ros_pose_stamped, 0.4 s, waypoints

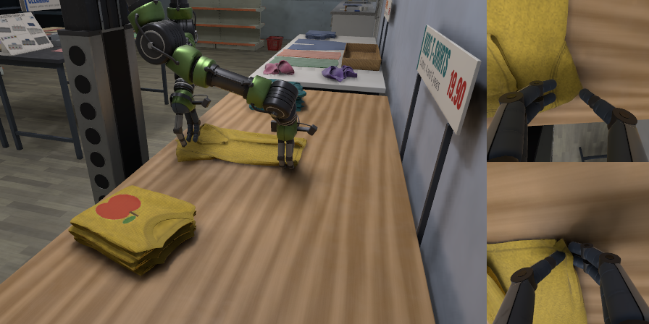R 582 -131 18, 7 7 -99, 1 -100 -7, 6, tips 0 -13 146, 12 10 147, -12 12 146. L 269 -159 63, 10 -10 -99, -4 -99 10, 34, tips 0 26 145, 12 -25 146, -12 -25 147. Base. Camera 741 -1092 504, -27 85 -45, 95 30 0
right_pose: {position: {x: 0.5819, y: -0.1314, z: 0.0179}, orientation: {x: -0.999, y: -0.002, z: -0.037, w: 0.036}}
right_gripper: {position: 0.0062}
right_thumb: {thumb_x: 0.0000, thumb_y: -0.0126, thumb_z: 0.1456}
right_index: {index_x: 0.0115, index_y: 0.0096, index_z: 0.1472}
right_middle: {middle_x: -0.0115, middle_y: 0.0117, middle_z: 0.1461}
left_pose: {position: {x: 0.2695, y: -0.1591, z: 0.0625}, orientation: {x: 0.997, y: -0.017, z: 0.053, w: 0.050}}
left_gripper: {position: 0.0342}
left_thumb: {thumb_x: 0.0000, thumb_y: 0.0260, thumb_z: 0.1453}
left_index: {index_x: 0.0115, index_y: -0.0252, index_z: 0.1464}
left_middle: {middle_x: -0.0115, middle_y: -0.0254, middle_z: 0.1466}
base: {forward: 0.0000, left: 0.0000, turn_left: 0.000}

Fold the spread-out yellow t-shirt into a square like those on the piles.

right_pose: {position: {x: 0.5818, y: -0.1270, z: 0.0166}, orientation: {x: -0.999, y: -0.001, z: -0.037, w: 0.037}}
right_gripper: {position: 0.0000}
right_thumb: {thumb_x: 0.0000, thumb_y: -0.0045, thumb_z: 0.1460}
right_index: {index_x: 0.0115, index_y: 0.0002, index_z: 0.1467}
right_middle: {middle_x: -0.0115, middle_y: 0.0042, middle_z: 0.1468}
left_pose: {position: {x: 0.2695, y: -0.1592, z: 0.0626}, orientation: {x: 0.997, y: -0.017, z: 0.053, w: 0.050}}
left_thumb: {thumb_x: 0.0000, thumb_y: 0.0266, thumb_z: 0.1453}
left_index: {index_x: 0.0115, index_y: -0.0253, index_z: 0.1466}
left_middle: {middle_x: -0.0115, middle_y: -0.0254, middle_z: 0.1469}
